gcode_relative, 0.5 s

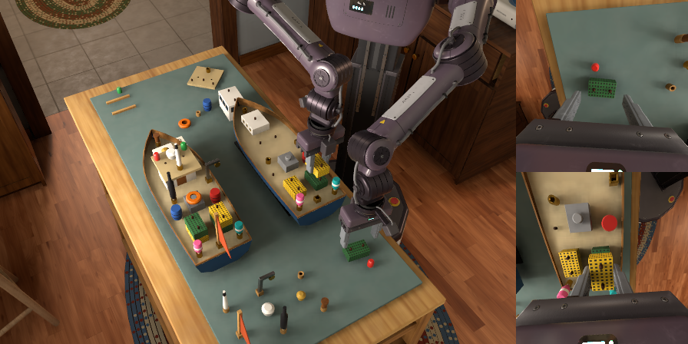R 510 -12 148, 0 0 -100, -79 61 0, 35. L 638 145 80, 0 -1 -100, 69 -73 0, 72. Base. Camera 1394 213 1135, -61 -27 -75, -39 92 -1

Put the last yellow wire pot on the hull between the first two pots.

T1 G91 G1 X0.9 Y-0.4 Z-19.0 A0.0 B0.1 C0.6 S25.2
T2 G91 G1 X0.0 Y-1.2 Z-48.9 A0.6 B0.0 C-0.9 S72.5
